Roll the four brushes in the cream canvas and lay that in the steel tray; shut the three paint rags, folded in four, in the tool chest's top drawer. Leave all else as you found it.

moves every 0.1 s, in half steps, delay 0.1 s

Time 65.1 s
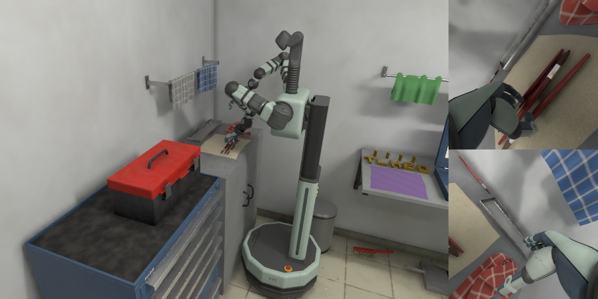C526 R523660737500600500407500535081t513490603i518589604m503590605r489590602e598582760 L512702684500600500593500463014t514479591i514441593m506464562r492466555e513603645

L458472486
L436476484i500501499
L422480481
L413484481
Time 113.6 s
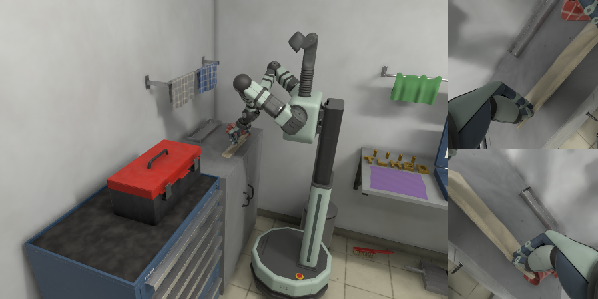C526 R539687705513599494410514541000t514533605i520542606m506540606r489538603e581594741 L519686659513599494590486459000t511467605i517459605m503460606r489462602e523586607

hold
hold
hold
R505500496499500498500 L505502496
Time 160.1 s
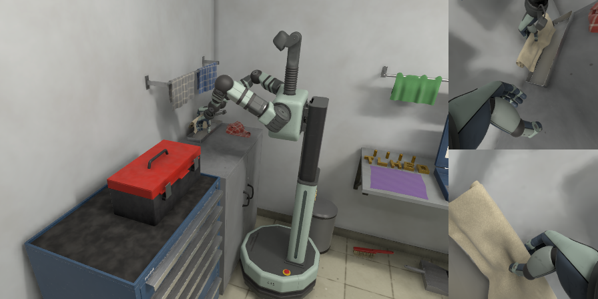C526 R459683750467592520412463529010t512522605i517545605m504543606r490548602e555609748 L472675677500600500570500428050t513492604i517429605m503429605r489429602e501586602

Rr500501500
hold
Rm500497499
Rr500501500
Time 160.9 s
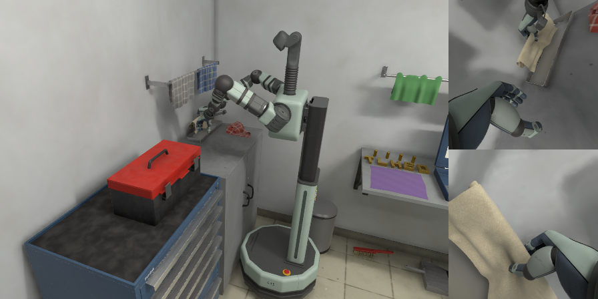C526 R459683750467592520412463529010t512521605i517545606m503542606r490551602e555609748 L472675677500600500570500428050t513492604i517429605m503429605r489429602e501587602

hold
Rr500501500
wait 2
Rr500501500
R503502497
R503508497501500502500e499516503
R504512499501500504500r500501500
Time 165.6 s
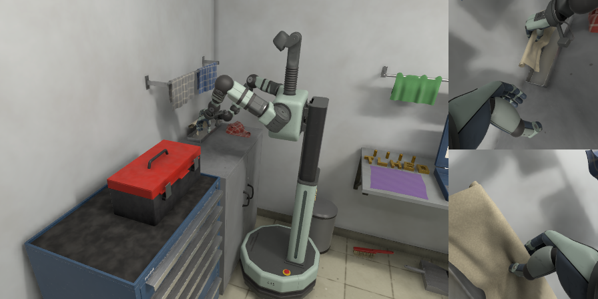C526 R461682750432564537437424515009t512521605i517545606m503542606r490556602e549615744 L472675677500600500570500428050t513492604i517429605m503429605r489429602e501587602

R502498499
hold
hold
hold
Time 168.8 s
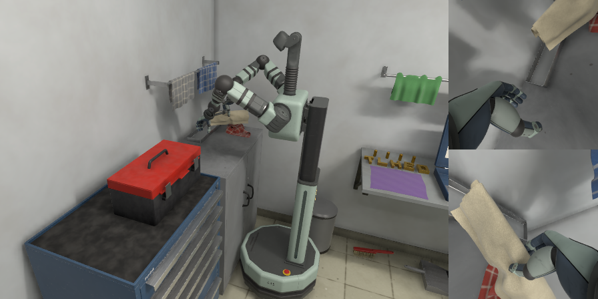C526 R508671740512599498452507587009t512522605i517545606m503542606r490556602e562584739 L472675677500600500570500428050t513492604i517429605m503429605r489429602e501587602

R513498501488528498500e494486481
R512498502488530498500e494490485
R509496501488528498500e494496491
R509498501489528500500e495498493
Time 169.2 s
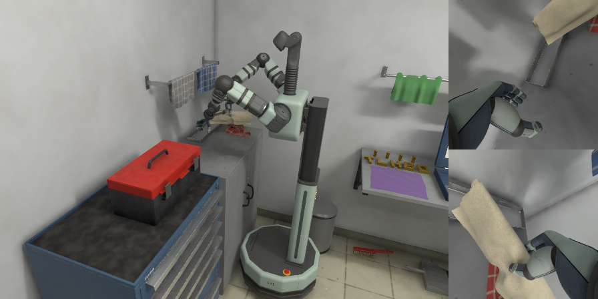C526 R511671740512598487472516595009t512522605i517545606m503542606r490556602e561580735 L472675677500600500570500428050t513492604i517429605m503429605r489429602e501587602

R509498501489528500500e496496491
R509498501489530500500e496500495
R509498501491528499500
R508498499493516498500i500498500
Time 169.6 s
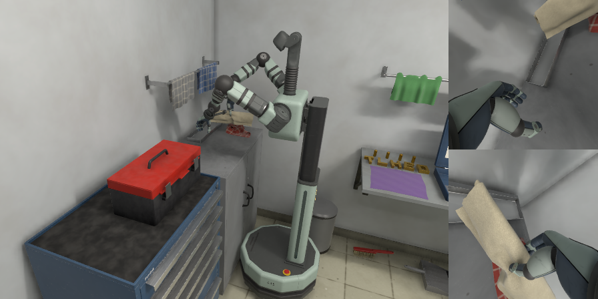C526 R512671741508597476496525597008t513522605i517544606m503542606r490556602e562580735 L472675677500600500570500428050t513492604i517429605m503429605r489429602e501587602

hold
R502498499500500500500
Rt500506499
Ri500498499m500497499
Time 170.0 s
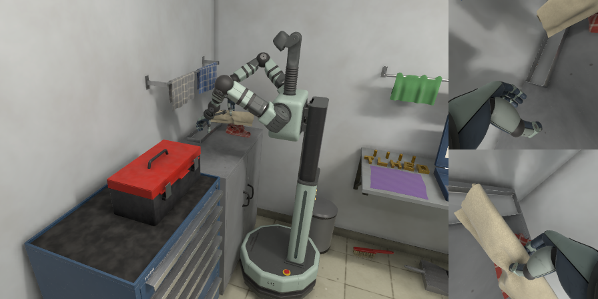C526 R513671741508596473501527596008t512522605i517544606m503542606r490556602e562580735 L472675677500600500570500428050t513492604i517429605m503429605r489429602e501587602

R504498499498506501500
R506498500494518500500
R509498501491526499500
R511500500488528498500
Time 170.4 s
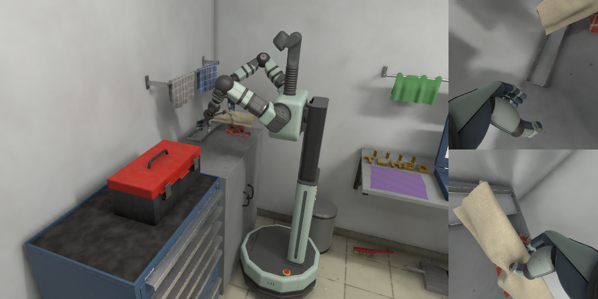C526 R513671741505595470509530595008t513523605i517544606m502542607r490556602e562581736 L472675677500600500570500428050t513492604i517429605m503429605r489429602e501587602

R511500500489530500500e501502502
R509500501490530502500e500498500
R506498498492528501500
R504498499493530503500
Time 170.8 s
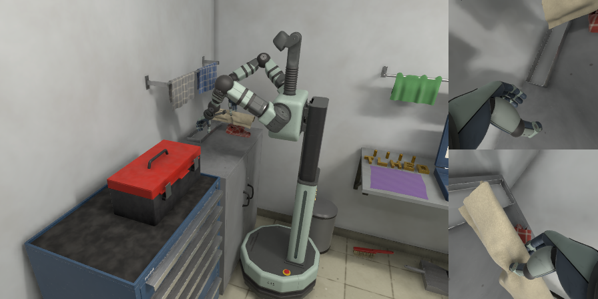C526 R514671741499593463527536589008t513523605i518544606m502542607r490556602e563581737 L472675677500600500570500428050t513492604i517429605m503429605r489429602e501587602

R501500497493530505500
R501500497493530505500
R500500496493530505500
R500500496495530504500
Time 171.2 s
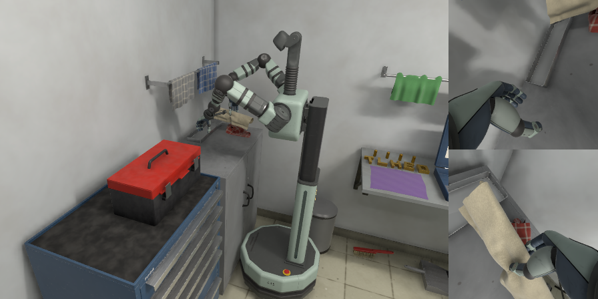C526 R514671741487590459545542579007t513523605i518544606m502542607r490556602e564582740 L472675677500600500570500428050t513492604i517429605m503429605r489429602e501587602

R500500496496530506500
R500500496494530507500
R500500496493530505500
R500500496495530504500
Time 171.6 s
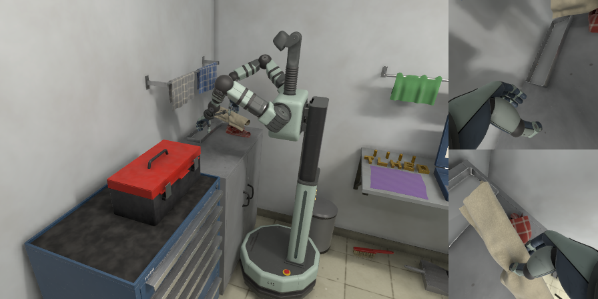C526 R513671740474588460559547565007t513523605i518544606m502542607r490556602e566584743 L472675677500600500570500428050t513492604i517429605m503429605r489429602e501587602

R500500496495530504500
R500500494493530505500
R498502494494530507500
R496502495496530506500
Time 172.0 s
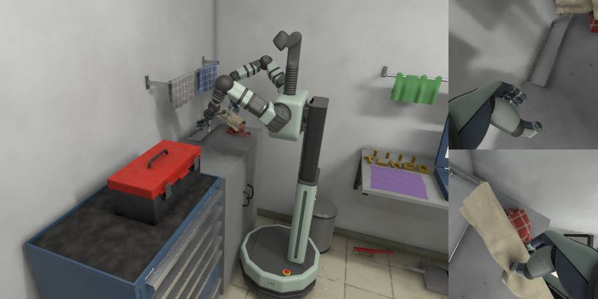C526 R512672740461585463572553546007t513523605i518544606m502542607r490556602e569587747 L472675677500600500570500428050t513492604i517429605m503429605r489429602e501587602

R494504496498530505500
R491504495499530503500
R490506496499532503500
R488506496500532504500
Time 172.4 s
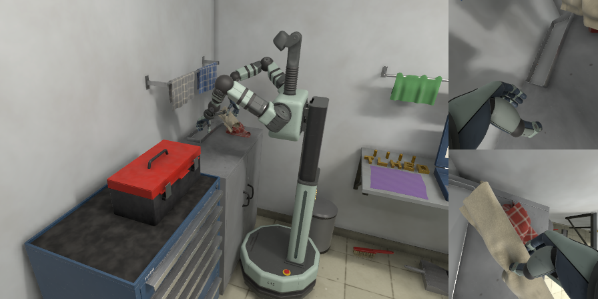C526 R511673740452583471578555530007t513523605i518544606m502542607r490556602e569589748 L472675677500600500570500428050t513492604i517429605m503429605r489429602e501587602

R486506497501530504500
R488506496501530504500
R488506496500530504500
R488508496500532504500
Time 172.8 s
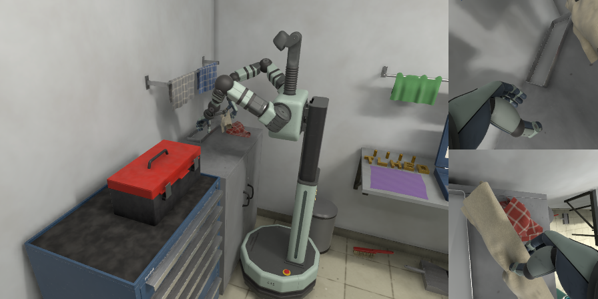C526 R507675740444581483581558511007t513523605i518544606m502542607r490556602e568591749 L472675677500600500570500428050t513492604i517429605m503429605r489429602e501587602

R488508496499532503500
R488506496499530503500
R485506495501530504500
R485506495501530504500
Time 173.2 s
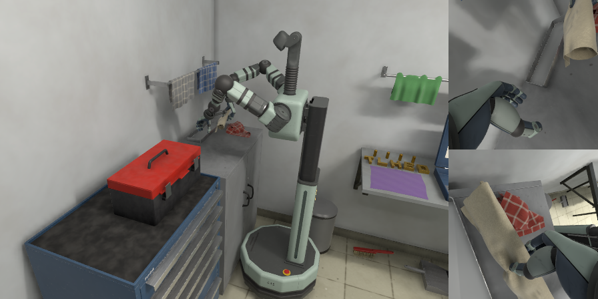C526 R504677740440580496580559492007t513523605i518544606m502542607r490556602e567594750 L472675677500600500570500428050t513492604i517429605m503429605r489429602e501587602

R488506496500528504500
R492504497499522503500
R495502498501514502500
hold
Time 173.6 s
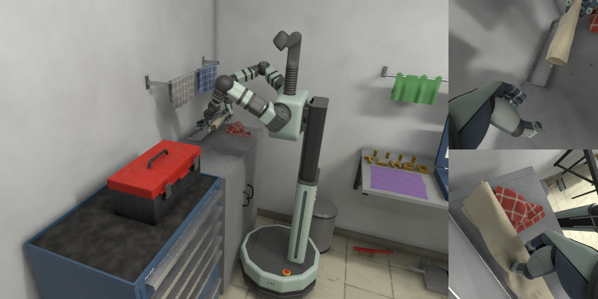C526 R500678740439578509575561475007t513523605i518544606m502542607r490556602e565596750 L472675677500600500570500428050t513492604i517429605m503429605r489429602e501587602

hold
R503498497500500500500
hold
hold
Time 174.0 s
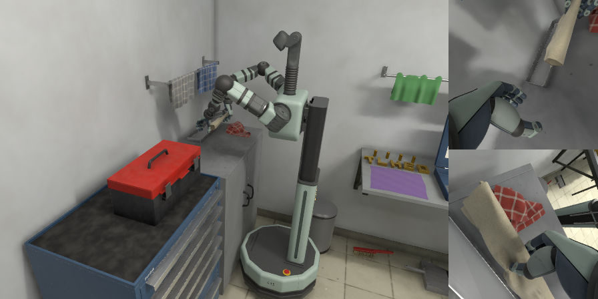C526 R500678740439578511574562474007t513523605i518544606m502542607r490556602e565596750 L472675677500600500570500428050t513492604i517429605m503429605r489429602e501587602

hold
hold
hold
hold
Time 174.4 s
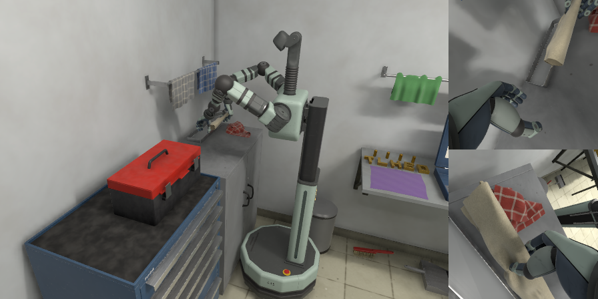C526 R500678740439578510574562474007t513523605i518544606m502542607r490556602e565596750 L472675677500600500570500428050t513492604i517429605m503429605r489429602e501587602

hold
hold
hold
hold
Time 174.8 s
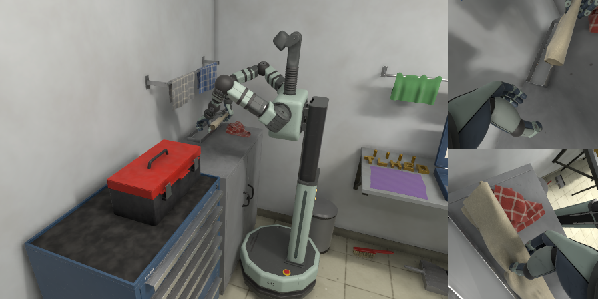C526 R500678740439578510574562474007t513523605i518544606m502542607r490556602e565596750 L472675677500600500570500428050t513492604i517429605m503429605r489429602e501587602

hold
hold
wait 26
R501498497
R497502499
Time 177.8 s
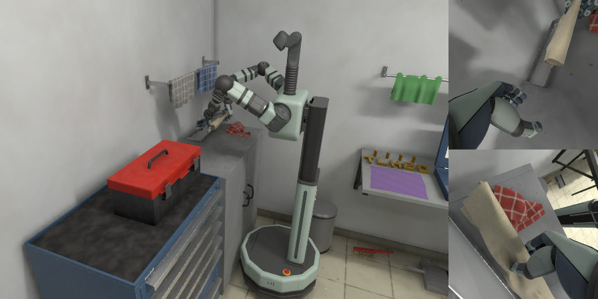C526 R500678740439578510574562474007t513523605i518544606m502542607r490556602e565596750 L472675677500600500570500428050t513492604i517429605m503429605r489429602e501587602

R494510500
R490518502
R486522503
R484524504
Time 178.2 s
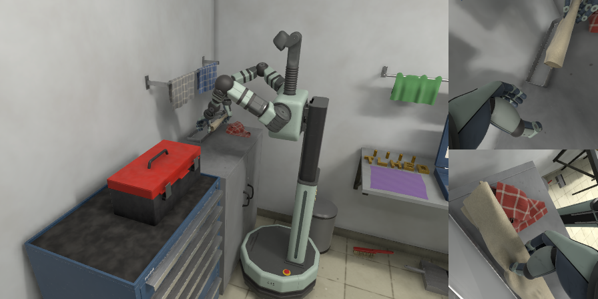C526 R498681741439578511574562474007t513523605i518544606m502542607r490556602e563597749 L472675677500600500570500428050t513492604i517429605m503429605r489429602e501587602

R484524504
R485524506
R484522504
R484520504
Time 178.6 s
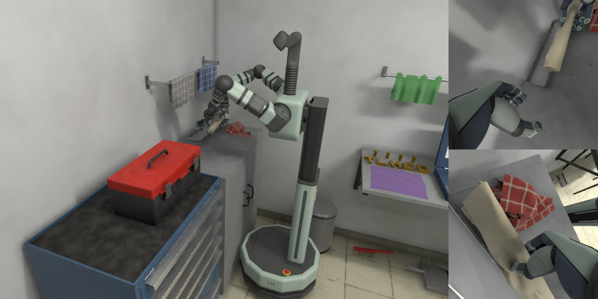C526 R494688742439578510574562474007t513523605i518544606m502542607r490556602e558601748 L472675677500600500570500428050t513492604i517429605m503429605r489429602e501587602

R481518506
R477512507
R475506508
R473504508
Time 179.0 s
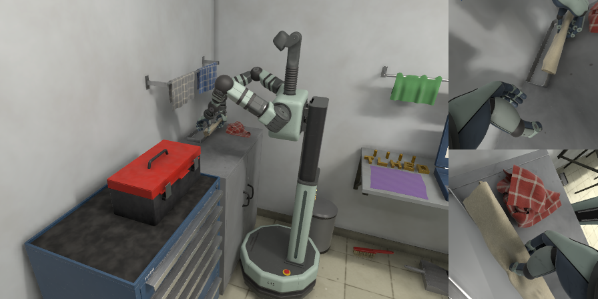C526 R489691744439578510574561474007t513523605i518544606m502542607r490556602e555604746 L472675677500600500570500428050t513492604i517429605m503429605r489429602e501587602

R473504508
R473502508
R474502510
R472502511
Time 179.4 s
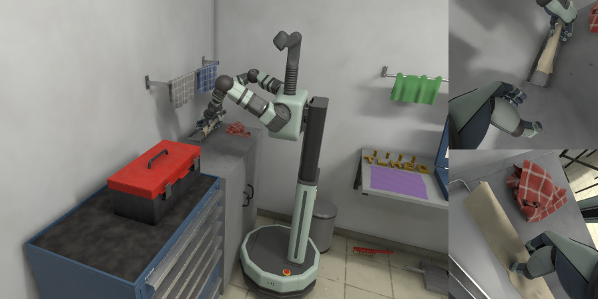C526 R483692746439578510574561474007t513523605i518544606m502542607r490556602e549606742 L472675677500600500570500428050t513492604i517429605m503429605r489429602e501587602

R473502508
R479500506501500502500
R486500503
R494498500
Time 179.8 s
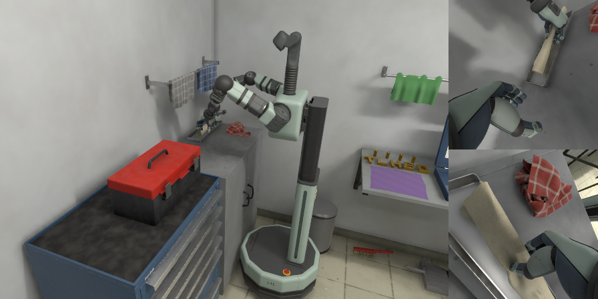C526 R477693748439578511574562474007t513523605i518544606m502542607r490556602e544609737 L472675677500600500570500428050t513492604i517429605m503429605r489429602e501587602

hold
hold
hold
hold
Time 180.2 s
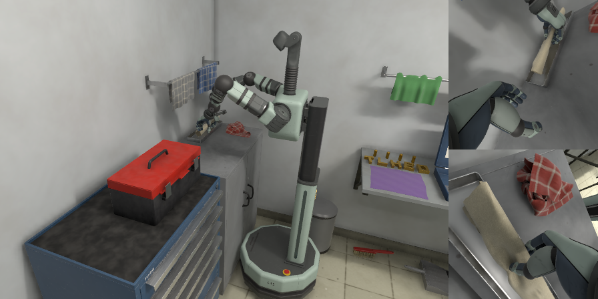C526 R477693749438578511574562474007t513523605i518544606m502542607r490556602e543610736 L472675677500600500570500428050t513492604i517429605m503429605r489429602e501586602

R504498499
hold
R504498499
R504498499
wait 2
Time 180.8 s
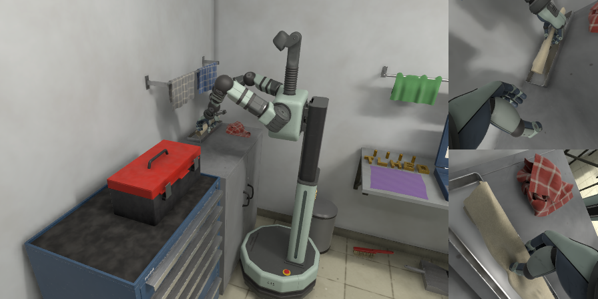C526 R477693749438578511574562474007t513523605i518544606m502542607r490556602e544610736 L472675677500600500570500428050t513492604i517429605m503429605r489429602e501586602

hold
hold
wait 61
R502500499
R498500501
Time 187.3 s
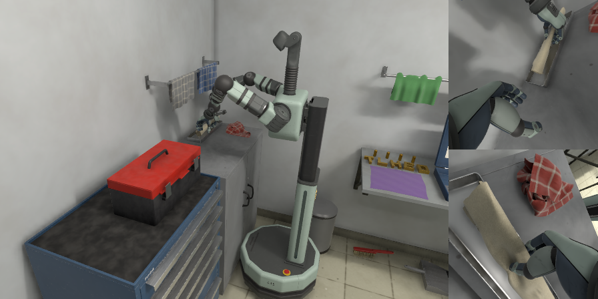C526 R477693749438578511574562474007t513523605i518544606m502542607r490556602e544610736 L472675677500600500570500428050t513492604i517429605m503429605r489429602e501586602

R492502501
R488504503
R486504503
R486502503500500500500
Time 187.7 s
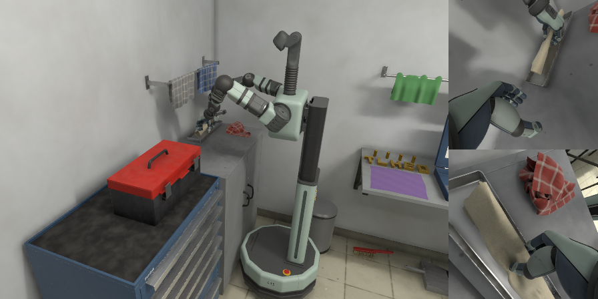C526 R475694750439578511574562474007t513523605i518544606m502542607r490556602e542612734 L472675677500600500570500428050t513492604i517429605m503429605r489429602e501587602

R489504504
R491504504500500500500
R491506504499500498500
R491508504499500496500
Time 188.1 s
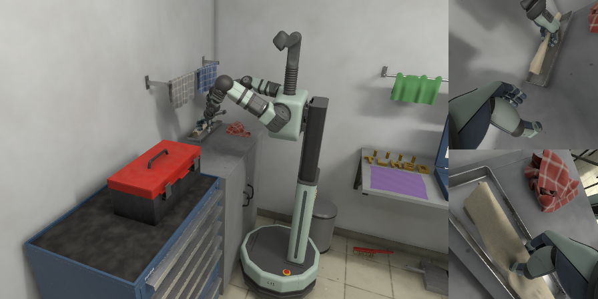C526 R471695751439579510575561474007t513523605i518544606m502542607r490556602e537617728 L472675677500600500570500428050t513492604i517429605m503429605r489429602e501586602

R490508502
R492508501499500498500
R496510500499500496500
R499510498499500496500
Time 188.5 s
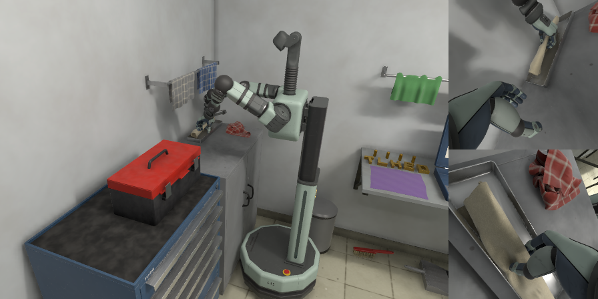C526 R468697752441580510576559473007t513523605i518544606m502542607r490556602e534622724 L472675677500600500570500428050t513492604i517429605m503429605r489429602e501586602

R501512497499500496500
R504512499498500494500
R506510498
R506506498499500498500
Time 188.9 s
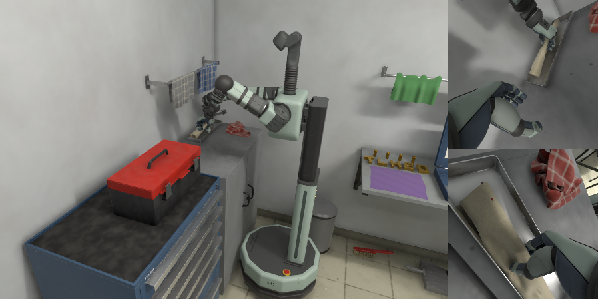C526 R467700752444582508578556472007t513523605i518544606m502542607r490556602e533630720 L472675677500600500570500428050t513492604i517429605m503429605r489429602e501586602

R506502498499500498500
hold
hold
hold
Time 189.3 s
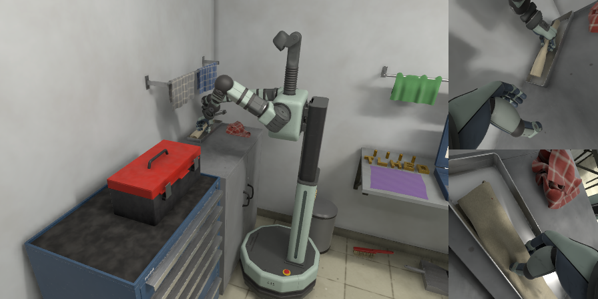C526 R467702752445583508579555472007t513523605i517544606m502542607r490556602e533632719 L472675677500600500570500428050t513492604i517429605m503429605r489429602e501586602

hold
hold
R509498496
hold
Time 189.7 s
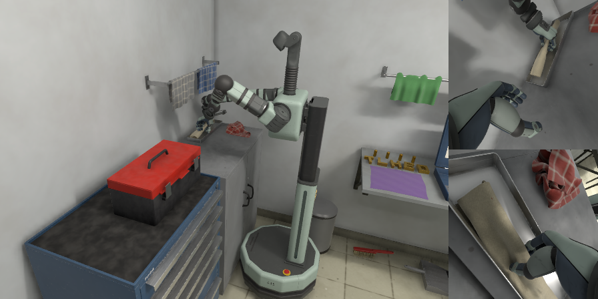C526 R467702752445583508579555472007t513523605i517544606m502542607r490556602e533632720 L472675677500600500570500428050t513492604i517429605m503429605r489429602e501586602

hold
hold
hold
hold
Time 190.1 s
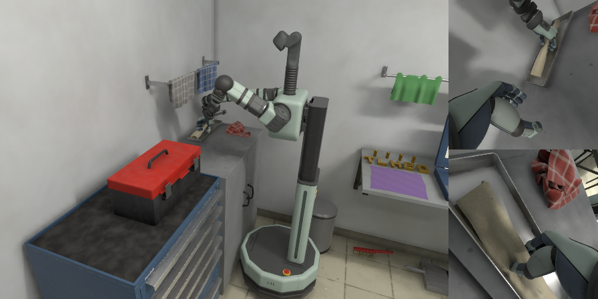C526 R468702752445583508579555472007t513523605i517544606m502542607r490556602e533632720 L472675677500600500570500428050t513492604i517429605m503429605r489429602e501586602

Rt500505499i500499500r500501500
R507496497t500501500i500505501m500505500r500503500
Rt500495499i500515501m500516500r500506500
R507494497t500492499i500517500m500517499r500507500
Ri500516499m501513498
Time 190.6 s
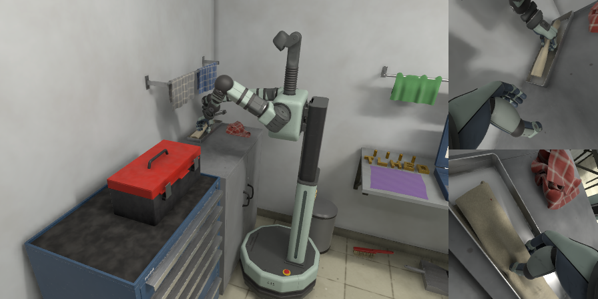C526 R468702752445583508579555472013t513523605i518549607m502548607r490559602e533631720 L472675677500600500570500428050t513492604i517429605m503429605r489429602e501586602

R509496494i500511499m501509499
Ri500509499
R509498496i500508499
Ri500508500
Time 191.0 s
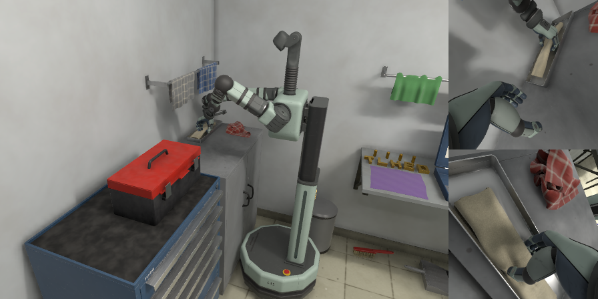C526 R468701752445583508579555472033t512516604i517561605m503562605r490564602e533630720 L472675677500600500570500428050t513492604i517429605m503429605r489429602e501586602

R507498497m500501500
R507498497e498514494
R507498497e496512495
Ri501505501
